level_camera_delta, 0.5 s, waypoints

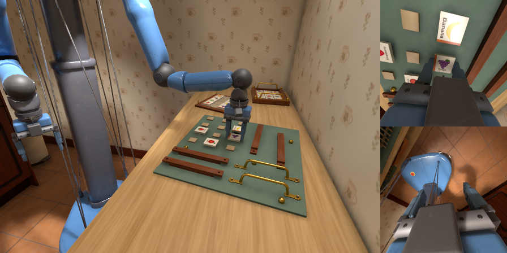R -500 397 606, 0 100 0, -77 0 -63, 94. L 182 403 737, 0 100 0, 92 0 -38, 47. Base. Camera 1233, 0 44 90, 100 0 0

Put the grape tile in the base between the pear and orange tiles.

R500500500 L503473529500512500497 B500500500
